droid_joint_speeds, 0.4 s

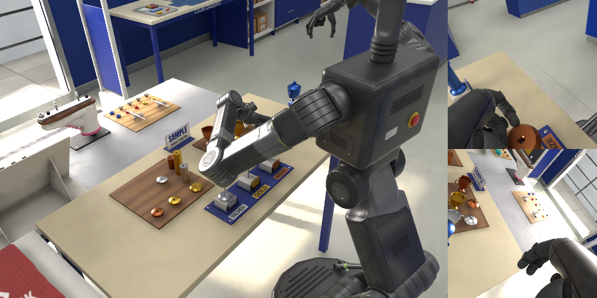R joints 74 57 -38 74 90 -92 -32, 520 -398 376, 1 0 -100, 71 71 0, 69, tips 15 5 124, 23 89 126, 7 88 126, -10 40 66, -21 39 60. L joints 42 31 -50 97 92 -87 -31, 334 63 125, -42 0 -91, 0 100 0, 25, tips 16 -19 107, 17 -75 108, 6 -45 63, -10 -42 56, -22 -42 51. Torso joints 389. Base. Camera -517 865 926, 67 -47 -58, -60 -80 -6

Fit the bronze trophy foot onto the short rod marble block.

[0.00, 0.00, 0.00, 0.00, 0.00, 0.00, 0.00, 0.28, 0.000, 0.000, 0.000, 0.000, 0.000, 0.000, 0.000, 0.000, 0.000, 0.000, 0.000, 0.000, 0.000, 0.000, 0.000, -0.01, 0.00, -0.01, -0.02, -0.01, 0.01, -0.03, 0.89, 0.000, 0.000, 0.000, 0.000, 0.000, 0.000, 0.000, 0.000, 0.000, 0.000, 0.000, 0.000, 0.000, 0.000, 0.000, 0.000, 0.000, 0.000, 0.000]
